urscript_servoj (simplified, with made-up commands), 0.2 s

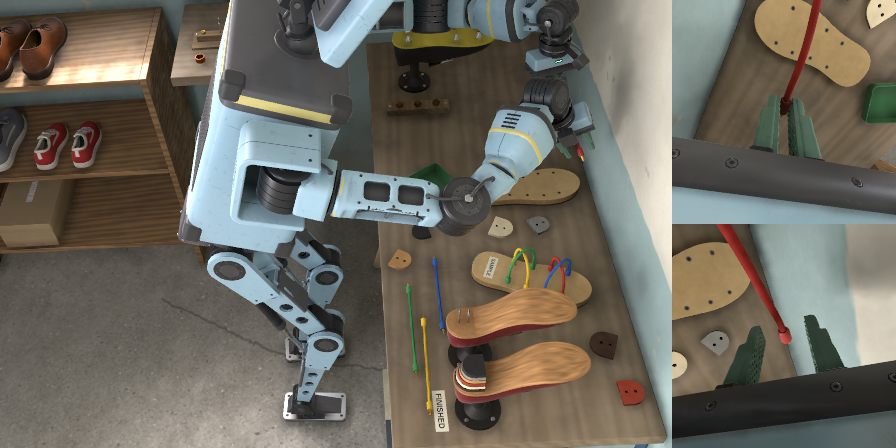R joints 95 8 -65 69 -133 81 -34, 672 -19 214, 49 12 -86, 87 -7 49, 41. L joints 101 15 -59 59 -110 103 -35, 632 131 239, 3 -10 -99, -96 -28 0, 10. Torso joints 451. Base. Camera 191 -1247 1440, -4 65 -76, 100 -2 -7
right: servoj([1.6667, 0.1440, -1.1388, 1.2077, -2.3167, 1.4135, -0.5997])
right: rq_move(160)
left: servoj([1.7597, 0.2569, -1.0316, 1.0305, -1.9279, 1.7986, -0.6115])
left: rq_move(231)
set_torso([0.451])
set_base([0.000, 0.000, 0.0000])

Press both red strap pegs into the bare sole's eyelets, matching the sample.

right: servoj([1.6665, 0.1453, -1.1386, 1.2100, -2.3166, 1.4140, -0.5990])
right: rq_move(253)
left: rq_move(255)
